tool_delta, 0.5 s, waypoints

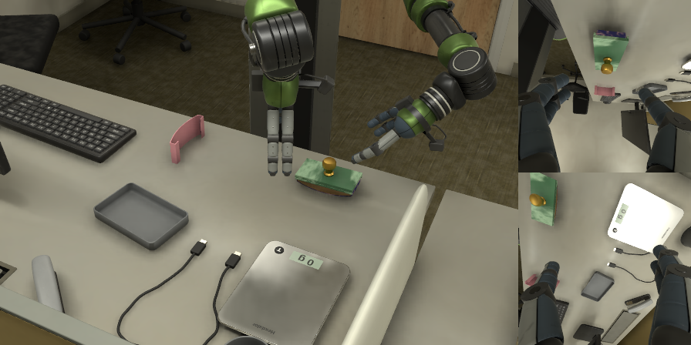R 32 660 915, 0 100 0, -1 0 -100, 126, tips 0 -75 146, 12 73 147, -12 73 147. L 214 771 1062, -64 70 31, -44 0 -90, 97, tips 0 58 146, 12 -56 147, -12 -56 147. Base. Camera 907, 0 62 78, 100 0 0

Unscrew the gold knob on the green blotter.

R532452548490506576462t500522500i500477500m500477500 L540505550501500501501t500500500i500500500m500500500 B500500500
